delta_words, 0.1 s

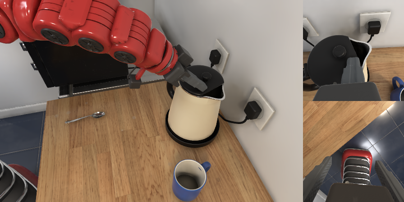R -292 284 86, 0 100 0, -52 0 -85, 80. L 121 368 367, 68 71 20, 27 0 -96, 0. Camera 602, 0 76 65, 100 0 0

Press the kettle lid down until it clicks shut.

R right 3 down 1 tipaway 0 L left 12 up 32 near 6 tipleft 1 open 40
